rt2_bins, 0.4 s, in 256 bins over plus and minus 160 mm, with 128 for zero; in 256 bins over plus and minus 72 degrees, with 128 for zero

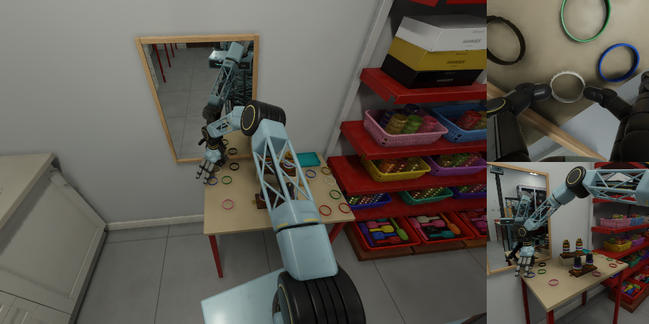R 897 31 17, -1 1 -100, -50 86 2, 47, tips 0 -37 161, 30 117 163, 0 34 161, -30 119 162. Base. Camera 17 176 955, 66 -24 -71, -34 -94 0

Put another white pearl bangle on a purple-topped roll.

0 104 113 150 128 128 128 201 128 130 127 128 125 130 128 125 126 128 128 128 128 128 128
